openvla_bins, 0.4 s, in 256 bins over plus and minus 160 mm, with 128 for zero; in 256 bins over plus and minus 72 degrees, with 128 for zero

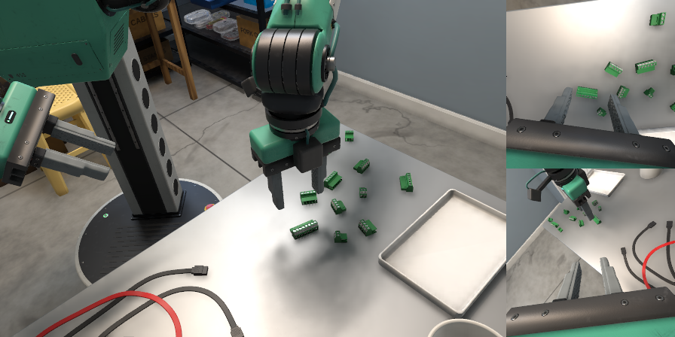R -194 -12 496, 83 31 46, 1 82 -58, 29. L 67 34 576, 12 75 66, 91 -34 23, 55. Camera 473, -12 -76 -64

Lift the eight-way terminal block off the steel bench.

190 142 144 196 160 126 68 130 135 131 128 128 128 128
